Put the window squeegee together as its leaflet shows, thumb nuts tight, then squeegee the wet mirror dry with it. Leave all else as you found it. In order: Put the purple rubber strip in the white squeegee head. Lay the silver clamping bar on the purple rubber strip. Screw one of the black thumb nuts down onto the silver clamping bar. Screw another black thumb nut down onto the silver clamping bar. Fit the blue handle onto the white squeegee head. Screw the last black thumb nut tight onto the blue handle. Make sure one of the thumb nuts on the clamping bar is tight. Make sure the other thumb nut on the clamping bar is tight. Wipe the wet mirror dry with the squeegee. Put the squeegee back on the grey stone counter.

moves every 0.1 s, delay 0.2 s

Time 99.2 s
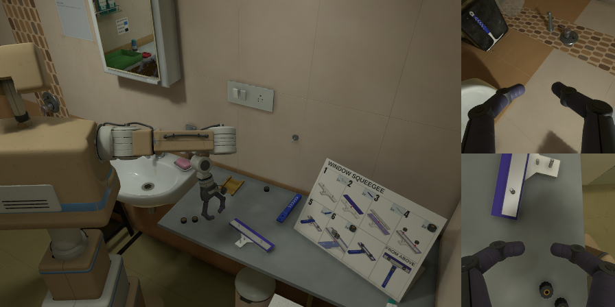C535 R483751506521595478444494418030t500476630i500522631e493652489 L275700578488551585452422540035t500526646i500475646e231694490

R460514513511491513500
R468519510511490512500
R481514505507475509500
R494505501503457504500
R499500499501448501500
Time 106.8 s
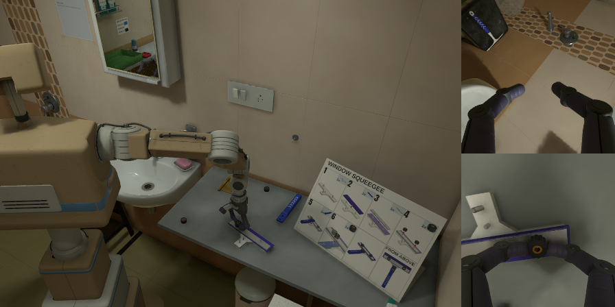C535 R507761502499600501453499588020t500481630i500517631e494646471 L275699578488551585452422540035t500526646i500475646e231695490

R500499499500554500500
R500498499500553500500
R500499498500554500500t500504499i500495498
R500499498500553500500
R500498498500553500500
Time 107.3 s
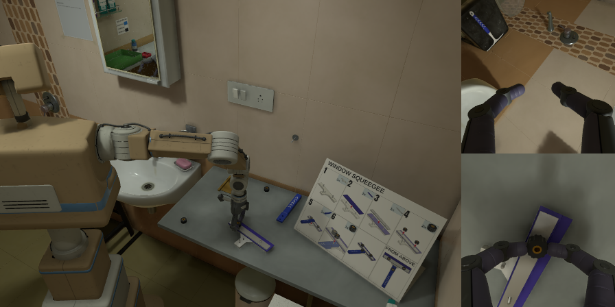C535 R507761502500600500549500587021t500480630i500517630e494647471 L275700578488551585452422540035t500526646i500475646e232695490

R500499499500550500500t500503499
R499499499500532500500
R499498499
R499498499501502500500t500502499
R499499499
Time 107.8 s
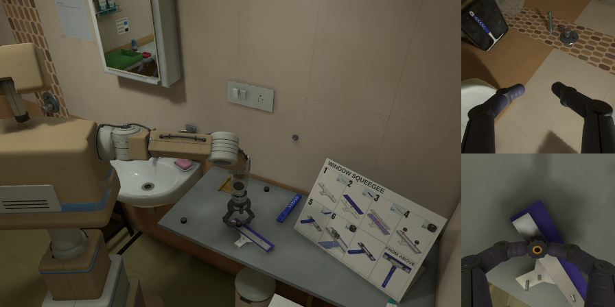C535 R507762502500600500598500519020t500481630i500517630e494647471 L275700578488551585452422540035t500526646i500475646e232695490

hold
Ri500497499
R499498499500498500500t500501500i500499500
R499498499500492500500t500499500i500501500
R499498500500474500500t500496500i500503500
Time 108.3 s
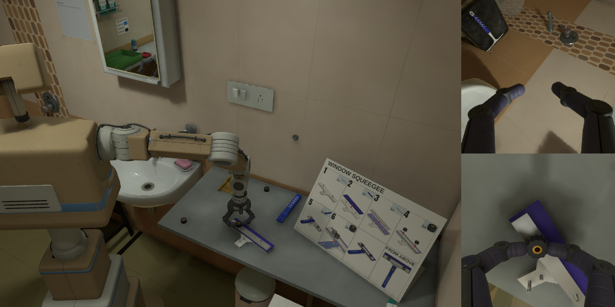C535 R507762502500600501599500517021t500480630i500517631e494647470 L275700578488551585452422540035t500526646i500474646e232695490

R499497501500456499500t500494501i500505500
R499497501500449499500t500492500i500509499
R499497500500447500500t500496500i500507500
R499498500500447500500
R499498500500448500500
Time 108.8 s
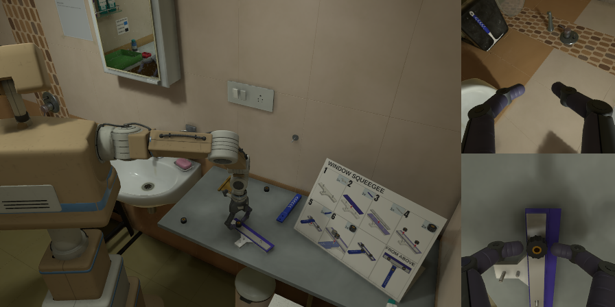C535 R507761502500600500566500575035t500473630i500524630e494646471 L275700578488551585452422540035t500526646i500475646e232695490

R498498500500448500500
R498499500501446500500
R498499499501446500500
R498498499500447499500
R498498499500448499500e501501500
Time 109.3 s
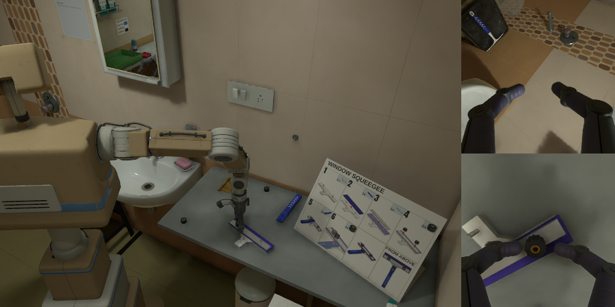C535 R507761503499600501472499596038t500473630i500527631e494645473 L275700578488551585452422540035t500526646i500475646e232695490

R498498499500446500500 Le498497501
R498498499500447500500
R498499499501447500500
R498499498501447500500
R499498498500447499500e501501499
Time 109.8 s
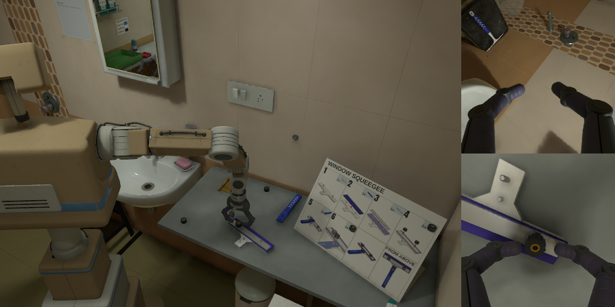C535 R506761503499600500404499528038t500473630i500527631e494644474 L275700578488551585452422540035t500526646i500475646e231694490

R499498498500447499500
R499498498500448500500
R499498497500448500500
R499499498501447500500
R500499499501448500500
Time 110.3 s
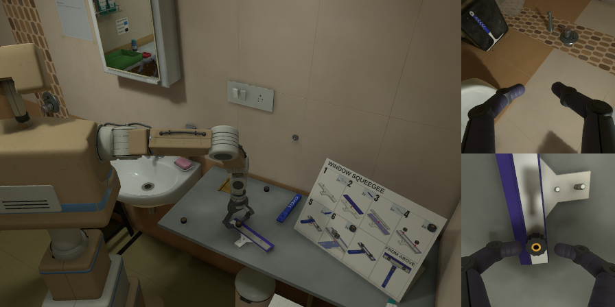C535 R506761502499600500425500434038t500473630i500527631e494644474 L275700578488551585452422540035t500526646i500475646e231695490

R500498498501448499500
R500498498500447499500
R501499499500448499500
R501499499501448500500e501502500
R500499499501447500500
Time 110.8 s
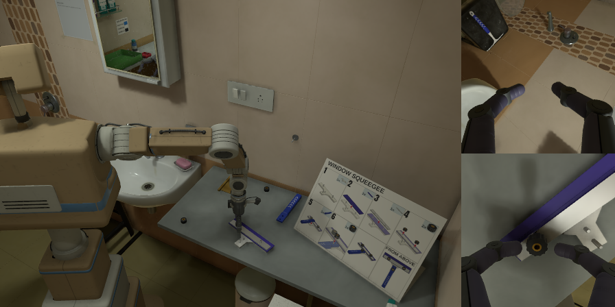C535 R507761502500600500516500401038t500473630i500527631e494643475 L275700578488551585452422540035t500526646i500475646e231694490

R500500499500446500500
R500500499500450499500
R500499499500470499500
R499498499500489500500
R499498499
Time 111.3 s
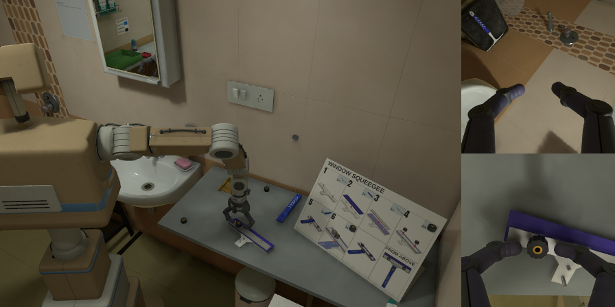C535 R507762502500600500589500455038t500473630i500527631e494643475 L275700578488551585452422540035t500526646i500475646e231694490

hold
Rt500507500i500495500
hold
Ri500495500
Ri500495500
Ri500495500
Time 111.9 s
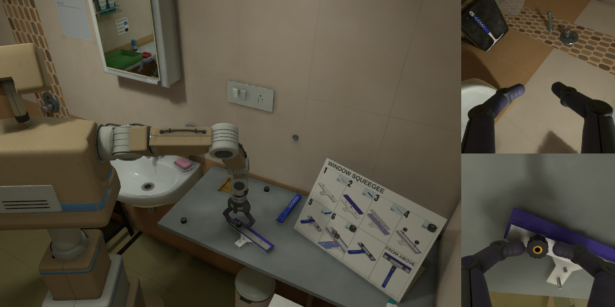C535 R507761502500600500591500458030t500478630i500524631e494643475 L275700578488551585452422540035t500526646i500475646e231694490

Rt500501500
Rt500498500i500499500
Rt500503498i500492496
Rt500509495i500485491
Rt500511494i500483490
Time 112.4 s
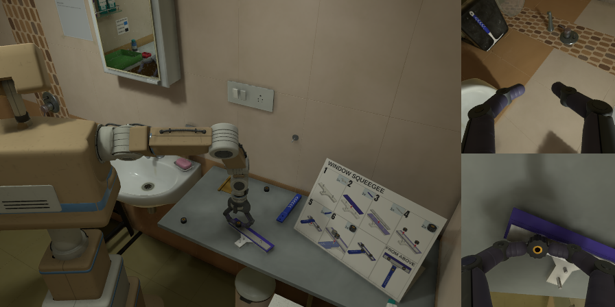C535 R507761502500600500591500458023t500479630i500519631e494643475 L275700578488551585452422540035t500526646i500475646e231694490

R499498499500504500500t500508496i500487493
R499499499500523500500t500509496i500487494
R499499499500544500500t500507497i500489495
R499499499500552500500i500490496
R499499499500554500500t500505498i500492497
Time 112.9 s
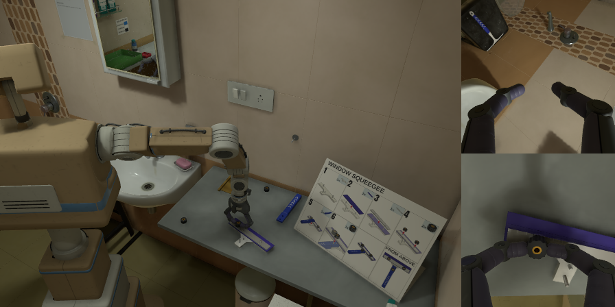C535 R507762502499600500578501438019t500481629i500516629e494643476 L275700578488551585452422540035t500526646i500475646e231694490

R499499499500553500500t500504499i500493498
R499499499500553500500t500503499i500494498e500503496 Le502500500
R499499499500552500500i500495498
R499499499500552500500t500503499i500496499
R498499499500553500500t500502499i500497499
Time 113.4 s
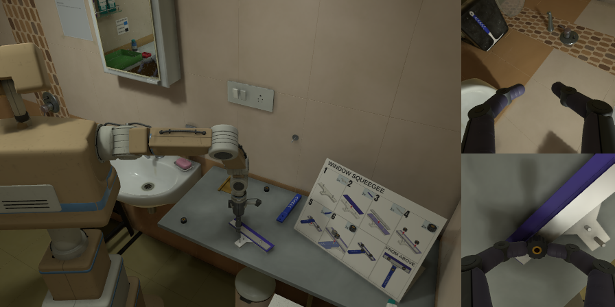C535 R507762502500600501488501401020t500480629i500516630e494644475 L275699578488551585452422540035t500526646i500475646e231694490

R498499499500552500500
R499499499500554501500
R499499499500553501500
R499499499499552500500
R499499500499553500500
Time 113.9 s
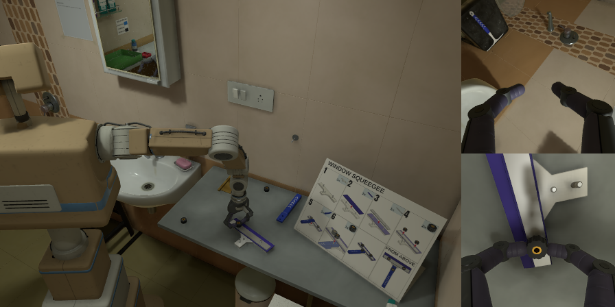C535 R507762502499600501409500458020t500480629i500517630e494644474 L275700578488551585452422540035t500526646i500475646e231694490

R499499500500554500500
R499499500501553500500e500503498
R499499500500552500500i500496499 Le499498501
R499499500500554501500
R499499500500554500500t500503499
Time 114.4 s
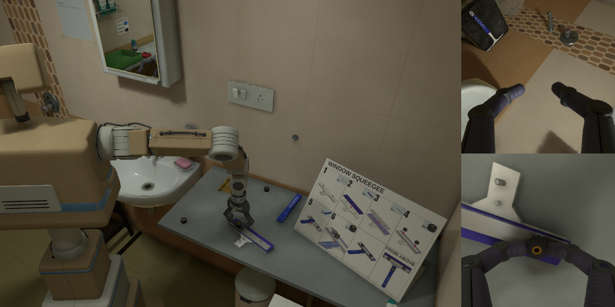C535 R507762502500600500416500554020t500480629i500517630e494645474 L275700578488551585452422540035t500526646i500474646e232695490

R500499499500552500500e499504498
R500499499500553500500
R500499499500554500500
R500499499500554500500
R500499499500553500500
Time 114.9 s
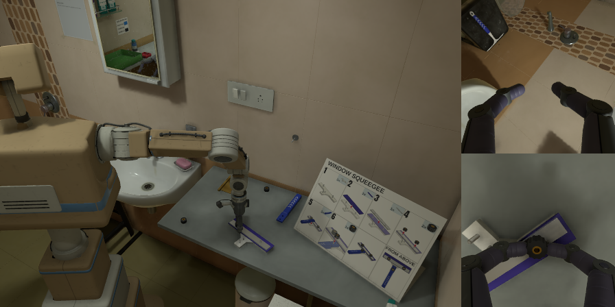C535 R507762502500600500501500600020t500480629i500517630e494646473 L275700577488551585452422540035t500526646i500475646e231695490

R499499499500553500500
R499499499500553500500
R499499499500552500500t500502500e500504496 Le500500499
R499499499500549500500
R499499499501530500500
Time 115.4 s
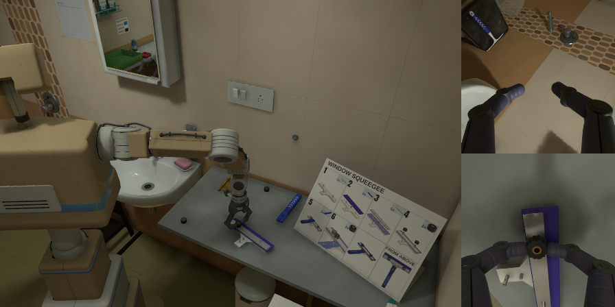C535 R507762502500600500586500552020t500480629i500517630e494646473 L275700578488551585452422540035t500526646i500475646e231695490

R500499498500511500500
R500499499500502500500
Ri500497499
Ri500498499
R499499499500497500500t500501500i500499500
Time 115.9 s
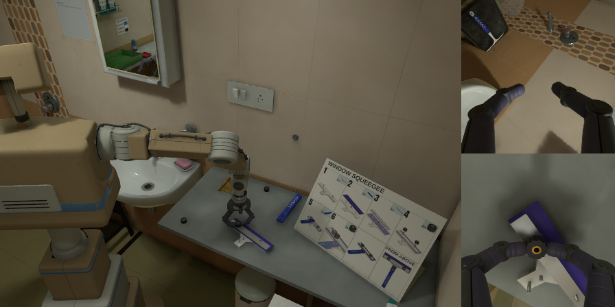C535 R507762502500600500599500516020t500480630i500516630e494647472 L275700578488551585452422540035t500526646i500475646e231694490

R499498499500492500500t500499500i500501500
R500497499500474500500t500496500i500503500
R500497500500456499500t500494500i500505500
R499497500501448499500t500491500i500509500
R498497500501447500500t500496500
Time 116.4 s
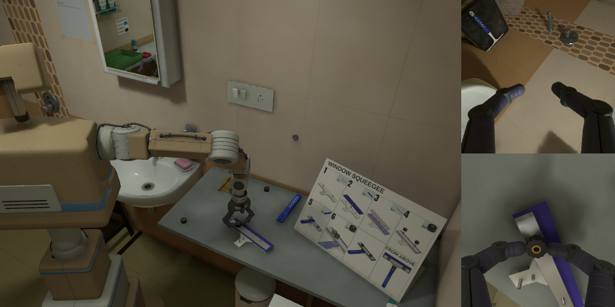C535 R507761502500600500590500543025t500477630i500518630e494647472 L275700578488551585452422540035t500526646i500475646e231694490

R498498501500447500500t500499500
R498498501500448500500
R498498500500447500500
R498499500500448499500
R498499499500448499500
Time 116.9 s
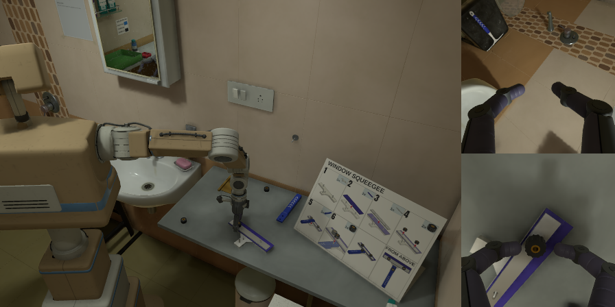C535 R507761503499600500512500599038t500472630i500527631e494645473 L275700578488551585452422540035t500526646i500474646e231694490

R498498499500446500500e500501500
R498498499500446500500 Le498498501
R498498499501447500500
R497498498501447500500
R497499498500448499500
